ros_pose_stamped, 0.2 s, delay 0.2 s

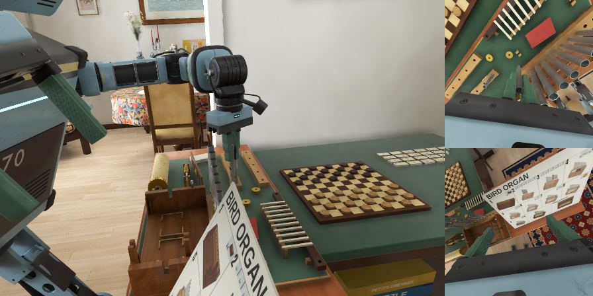R 402 -294 365, 49 11 -87, 3 -99 -11, 110. L 523 162 176, 1 1 -100, -71 -71 -1, 11. Base. Camera 561 -511 453, -8 93 -36, 100 7 -5
right_pose: {position: {x: 0.4018, y: -0.2940, z: 0.3645}, orientation: {x: -0.966, y: 0.001, z: -0.253, w: 0.055}}
right_gripper: {position: 0.1100}
left_pose: {position: {x: 0.5235, y: 0.1620, z: 0.1763}, orientation: {x: -0.923, y: 0.384, z: -0.002, w: 0.004}}
left_gripper: {position: 0.0113}
base: {forward: 0.0000, left: 0.0000, turn_left: 0.000}

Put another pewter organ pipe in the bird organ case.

right_pose: {position: {x: 0.4015, y: -0.2942, z: 0.3648}, orientation: {x: -0.966, y: 0.001, z: -0.254, w: 0.055}}
left_pose: {position: {x: 0.5401, y: 0.0618, z: 0.1835}, orientation: {x: -0.903, y: 0.429, z: -0.006, w: 0.003}}
left_gripper: {position: 0.0000}
base: {forward: -0.0001, left: 0.0000, turn_left: 0.000}
